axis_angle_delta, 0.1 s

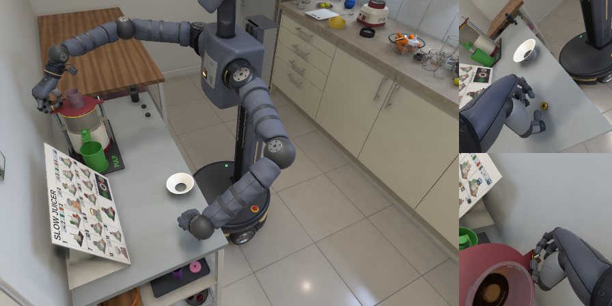R 744 -146 985, 3 2 -100, 86 50 4, 5, tips 18 33 107, 19 59 109, 7 45 63, -10 43 56, -22 42 51. L 385 478 772, 1 -4 -100, -1 100 -4, 16, tips 17 -25 106, 17 -69 108, 6 -43 74, -10 -40 66, -22 -39 60. Base. Camera 560 1033 1718, -34 -63 -69, -90 44 4

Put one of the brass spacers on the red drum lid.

right position: 0.0 0.0 -0.2; rotation: -0.34 0.93 0.13 0.2; gripper: 0.7; thumb: 0.0 -0.3 0.1; index: -0.1 0.2 0.0; middle: 0.0 0.0 0.0; ring: 0.0 0.0 0.0; little: 0.0 0.0 0.0
left position: -0.1 -0.3 -1.8; rotation: 0.05 0.83 -0.56 0.9; gripper: 1.6; thumb: 0.0 0.0 0.0; index: 0.0 0.0 -0.1; middle: 0.0 0.0 0.0; ring: 0.0 0.0 0.0; little: 0.0 0.1 0.0
base: 0.0 0.0 0.0
